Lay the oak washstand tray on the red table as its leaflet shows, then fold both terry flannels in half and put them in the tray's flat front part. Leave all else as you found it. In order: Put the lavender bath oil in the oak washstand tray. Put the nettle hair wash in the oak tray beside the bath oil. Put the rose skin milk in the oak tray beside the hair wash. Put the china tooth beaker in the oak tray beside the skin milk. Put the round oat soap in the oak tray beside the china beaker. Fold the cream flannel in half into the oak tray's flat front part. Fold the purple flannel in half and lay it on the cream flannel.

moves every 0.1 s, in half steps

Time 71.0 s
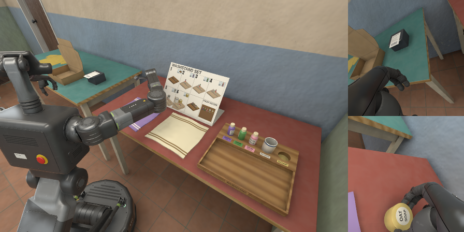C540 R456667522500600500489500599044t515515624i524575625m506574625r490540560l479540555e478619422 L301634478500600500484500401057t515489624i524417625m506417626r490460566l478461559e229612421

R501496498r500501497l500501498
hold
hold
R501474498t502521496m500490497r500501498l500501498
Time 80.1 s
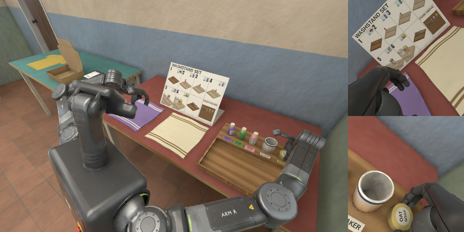C540 R633664371500600500558500581045t514514624i523575625m506574625r490543556l478542551e565620296 L453634433500600500430500428057t515489624i524417625m506417626r490460566l478461559e361612427

Rt500499500i500501500m500501500
Rt500499500i500502500m500502500
Rt500499500i500503500m500503500
Rt500498500i500503500m500503500
Rt500494500i500507500m500508500r500500503l501498502
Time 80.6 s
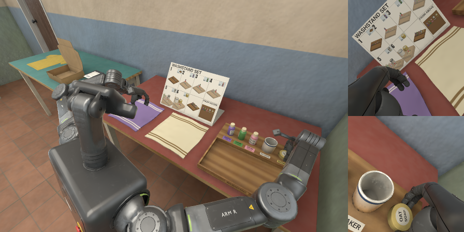C540 R633664371500600500558500581051t514512624i524578626m506577625r490543556l478542551e565620296 L453634433500600500430500428057t515489624i524417625m506417626r490460566l478461559e361612427

Rt501496500r500499504l501498503
Rt501498500r500498507l501498506
Rm500502500
Rt500501500r499500503
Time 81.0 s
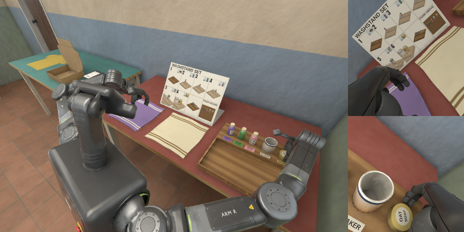C540 R633664371500600500558500581061t515508624i524584626m506584625r490541563l479539557e565620296 L453634433500600500430500428057t515489624i524417625m506417626r490460566l478461559e361612427

Rr500500502l500500502
Rr500500502l500500502
hold
Rr500500501
R498492499t500503500i500498500m500498500r500499501 L499498498t500496500i500503500m500503500
R498468499t500505500i500496500m500495500 L504502499t500494500i500505500m500505500
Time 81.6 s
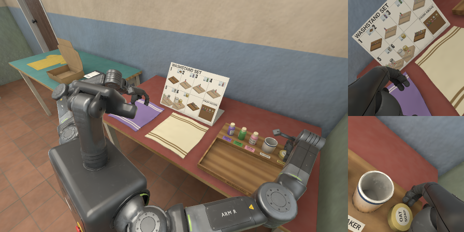C540 R633663371500600500558500581059t515509624i524584626m506584625r490541565l479539559e565619296 L453634433500600500430500428056t515488624i524418625m506418626r490460566l478461559e361612427

R492440500i500495500 L511508501i500505500m500505500
R471418508t500504500i500495500m500495500 L515512502t500498500i500501500m500501499
R446414515t500504500i500496500m500496500 L518514503t500492499i500504500m500504499r500500499l501500499
R421426522500498500500t500502500i500499500m500499500e504462472 L519516503t500499500i500501500m500502500r500499500l501500500
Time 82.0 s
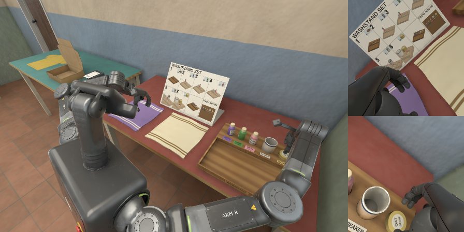C540 R628649373500600501558499581048t515515624i524578626m506577625r490540566l479539559e565613293 L456637434500600500430500428045t515482624i524422625m506422625r490460566l478461559e364612428

R404446527t500509499i500496499m500496499r500501498l500500499e501468468 L522518504t500492499i500505500m500505500r500500499l501500499
R393466532498498501500t500501500i500499500m500499500r500501500l500500501 L524520506500498500500t500503500i500500501m500500501r500500501l500500501
R388478536500496500500t500507499i500495499m500496499r500500499l500500499 L526520505i500499500m500499500
R386490536t500497500i500501500m500501501r500500501l500500501 L528524504
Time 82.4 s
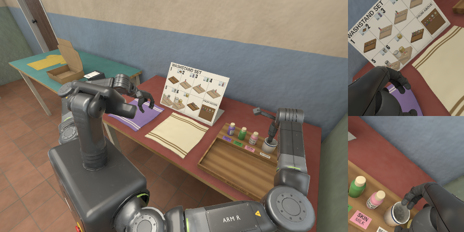C540 R607642380501600500557500582040t515520624i524575625m506575625r490541565l478539559e566609288 L461641435500600500431500428041t515481624i524424626m506425626r490460566l479461560e368612431

R387494534 L531524506
R387496534501498502500e497484513 L529524506
R385498535499496502500 L529524506
R383498535 L531524506502498499500
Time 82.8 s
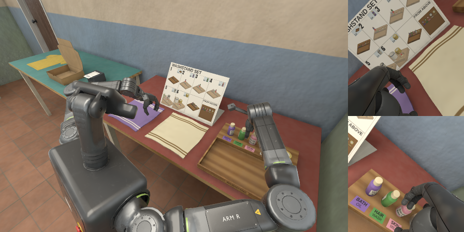C540 R587641386500600500556500583043t515517624i524576625m506576625r490541566l478539560e565606289 L466646436500600500431500428044t515482624i524423625m506424625r490460566l479461560e373613433

R385498535500498500500 L530524504
R385498535500498500500 L530524504
R387498534e487482549 L526522505
R386502536500496500500e484482554 L526520505
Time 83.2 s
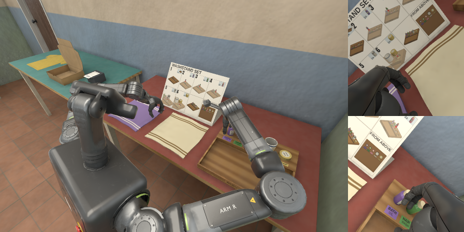C540 R561641395501600500554500584044t515517624i524576625m506576625r490541566l478539560e563604297 L473652438500600500431500427044t515483624i524423625m506424625r490460566l479461560e379614435

R387506534500496500500e481486559 L524518506499498498500
R387518534501496502500e480494562 L523518502
R393526532 L519516503
R408546528 L517514501
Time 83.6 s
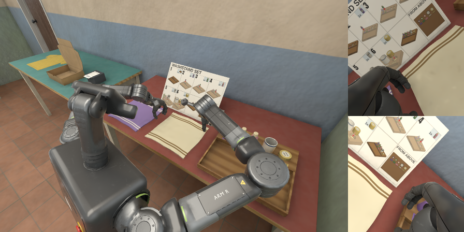C540 R538645402500600500552500585044t515517624i524576625m506576625r490541566l478539560e559602309 L478656439500600500432500427044t515483624i524423625m506424625r490460566l479461560e383615437

R427560521 L517510501
R457566510 L515508500
R482556503500498500500 L512506499
R498534499 L506502498
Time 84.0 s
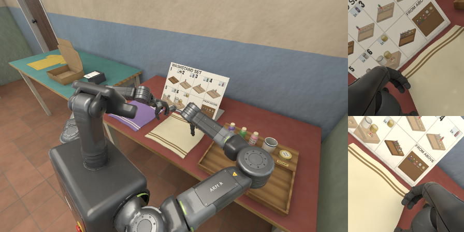C540 R528657405500600500552500585044t515517624i524576625m506576625r490541566l478539560e557607316 L481659440500600500432500427044t515483624i524423625m506424625r490460566l479461560e386616438

hold
L499498498
hold
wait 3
R503498497
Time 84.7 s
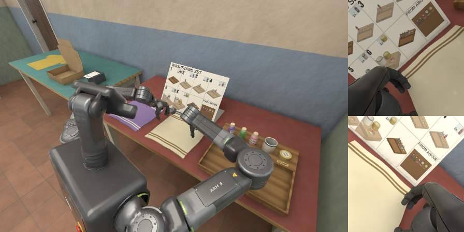C540 R528659405500600500551500586044t515517624i524576625m506576625r490541566l478539560e557608317 L481659440500600500432500427044t515483624i524423625m506424625r490460566l479461560e387616438

hold
hold
hold
R499518496e500504500 L499518496e502500499
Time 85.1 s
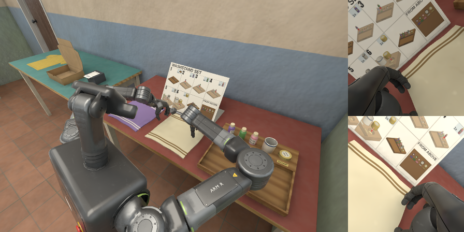C540 R528659405500600500551500586044t515517624i524576625m506576625r490541566l478539560e557609316 L481659440500600500432500427044t515483624i524423625m506424625r490460566l479461560e387616438

R498540494e502514499 L499538496
R498554494 L498552494
R500552494 L499552496
R501540496 L499540496
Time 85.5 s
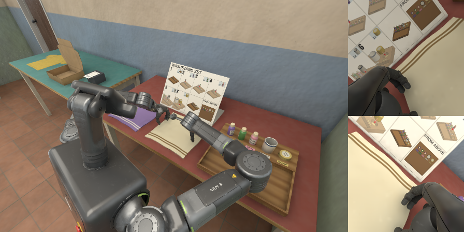C540 R528669405500600499551500586044t515517624i524576625m506576625r490541566l478539560e558613316 L481668440500600500432500427044t515483624i524423625m506424625r490460566l479461560e386619438

R499528496 L499528498
R499514498 L499514498
hold
hold
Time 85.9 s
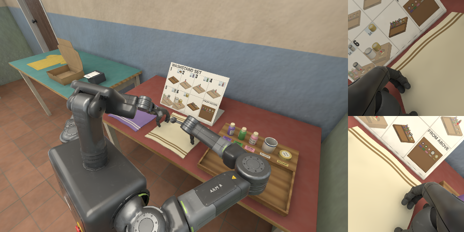C540 R528672405500600500551500586044t515517624i524576625m506576625r490541566l478539560e558615317 L481672440501600500432501427044t515483624i524424625m506424625r490460566l479461560e386620438

R499502496t500503500i500498500m500497500 L499502496t500497500i500502500m500502500
R498502494t500505500i500496500m500495500 L498502494t500495500i500505500m500504500
R496502493 L496502493
R496502493i500496500m500494500 L496500493m500505500
R495502491t500504500i500496500m500499499 L496500493t500496500i500505500m500505500
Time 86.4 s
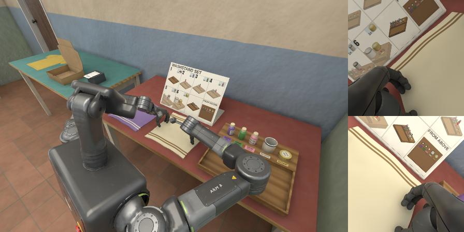C540 R527672404500600500552500586039t515520624i524573625m506574626r490541566l478539560e558615316 L481672439501600500432501427039t515480624i524426625m506427625r490460566l479461560e386620438

R495502491t500504500i500496500 L496502493t500496500i500505500m500505500
R495502491t500504500i500496500 L496500493i500505500m500505500
R496502493t500504500i500495500m500500501 L495500491t500496500i500506500m500505500
R496502493t501504500i500495500 L495500491t500496500i500506500m500505500
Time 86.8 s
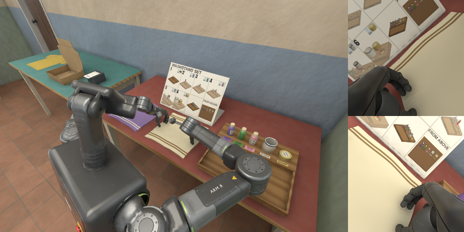C540 R527672403500600500552500586034t514523624i524570625m506575625r490541566l478539560e558615316 L480672438501600500432501427031t515477624i524430626m506432625r490460566l479461560e385620437

R496500493i500495500 L495502491i500506500m500505500
R495502491t501504500i500494500 L496502493t501496500i499507499m500506499
R495502491t500504500i500494500m500499499 L496500493t501496500i499508499m500506499
R493502491t500504500i500493499 L495500491i499508499m500506499
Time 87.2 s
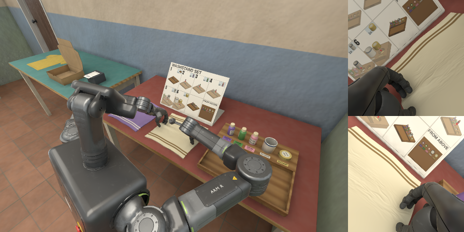C540 R526672403500600500552499586030t515527624i524566626m506577626r490541566l478539560e558615316 L480672438501600500432501427022t514473624i524435626m506437625r490460566l479461560e385620437

R493502491t500504500i499492499 L495500491t501496500m500505500
R495502491t501504500i499492499 L495502491t500496500i500502499m500505500
R495502491t501504500i499495499 L495502491t500496500m500505500
Rt501504500i500498499 L496502493t500496500m500505500
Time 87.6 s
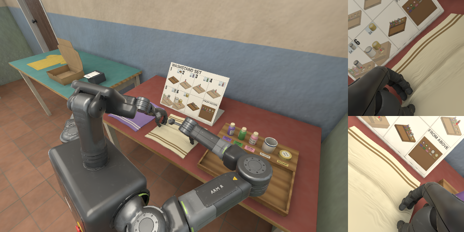C540 R526672402500600500552500586023t514531624i524563626m506576625r490541566l478539560e559615315 L479672437501600500432501427014t515469624i524438625m507443625r490460566l479461560e384620437

Rt501504500 Lt500496500m500505500
Rt501504500 Lt501495500i500499500m500506500
Rt501505500 Lt501495500m500506499
Rt500505499 Lt500494500m499502499
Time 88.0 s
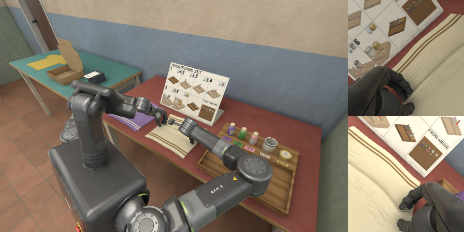C540 R525672402500600500552500586021t515534625i524564626m506576625r490541566l478539560e559615315 L479672437501600500432501427009t515465625i524438625m507446627r490460566l479461560e384620437

Rt500506499 Lt500494500
Lt500493499
R499500496 Lt501492499i500499500
Rt500503500 L498500499501500502500t501492499m500502499
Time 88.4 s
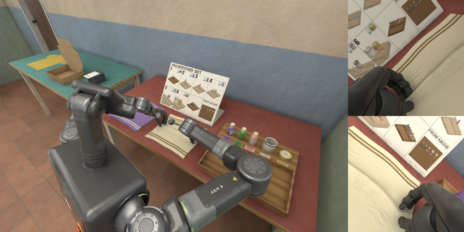C540 R525672402500600500552500586016t515538624i524564626m506576625r490541566l478539560e559615315 L479672436501600500432501427006t514462625i524437625m506445626r490460566l479461560e384620437

Rt500503500 Lt501489496i499503499m500506497r500500499l500500499
R499498498t500503500 Lt503479491i498509497m499511494r500500497l500500497
Rt500504500 L499500498t504471486i498514496m499516492l501500497
Rt500506499 L499498496m499516492r500500497
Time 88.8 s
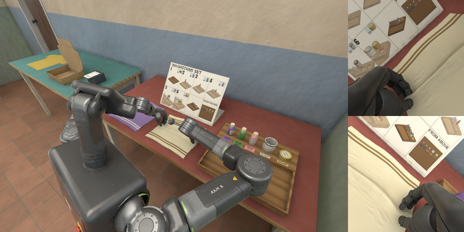C540 R525672402500600500552500586014t515540625i524563626m506576625r490541566l478539560e558615315 L479672437500600500432500427000t515458624i523441624m507444626r490460564l479461557e385620437

Rt500506499 Lr500500497l501499497
R501496496 L499494496r500500497
R501488496t500504500 L501488498t501472487r500500497
R501478498 L501478498r500500497l500500498
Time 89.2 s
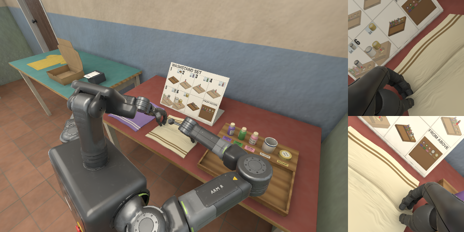C540 R525672401500600500551500586010t515544624i524563626m506575625r490541566l478539560e559615315 L479671436500600500432500427000t517458624i524442624m510444626r490460561l479460555e385620437

R499464498e498478501 L499464498t502472486m495517491l500500498
R499454498t501507497i499492498m500494499r500500499l501500499e498470499 L499452498i498509496r500499497l500500498
R499450498t502518492i498487496m500489497r500500497l501500497 L499450498l500499498
R499458498t503528486i497483494m499485495 L501458498
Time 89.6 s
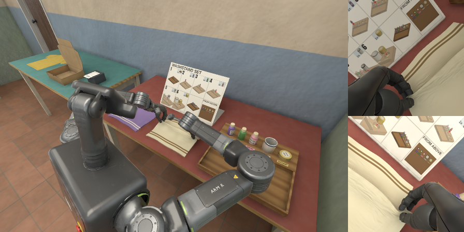C540 R525663402500600500551500586003t515547624i525561625m506570624r490541565l479539559e558609315 L479663436500600500432500427000t517458624i524442624m510444626r491459557l479460552e384617437

R501478498m499489497r500500497l501500497 L501476498r499499499
R501492498t504525488r500500497l501500497 L501490498l500499499
Lr499499499
Rr500500497l500500498 Lr500498499
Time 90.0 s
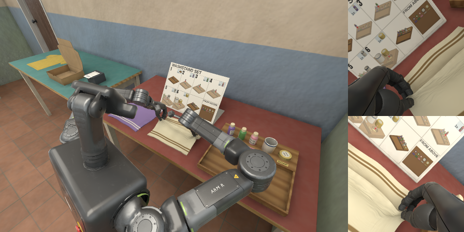C540 R525661402500600500551500586000t514550623i525561626m505565623r490540561l479539555e558608315 L479660436500600500432500427000t517458624i524442624m510444626r490459557l478459551e385616437

R499498496t504525488i496482494m500492498r500500497l500500498
R499496496l500500498
R499480498r500501498l500501498 L499480498e502488499
R499456498i496481493m500492497 L499456498e502478499
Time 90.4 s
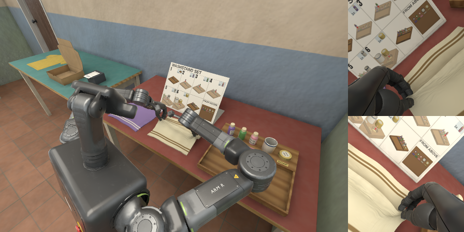C540 R525659401500600500551500586000t514550623i525560626m505565624r491540558l479540553e558608315 L479659436500600500432500427000t517458624i524442624m509444626r490457556l478458551e385616437

R499428498t504526487r499501498 L499426498e506470498
R499410496r499501499l500501499 L499410496e508464498
R499400498 L501400498
R501400498r500502499l500501499 L499400498
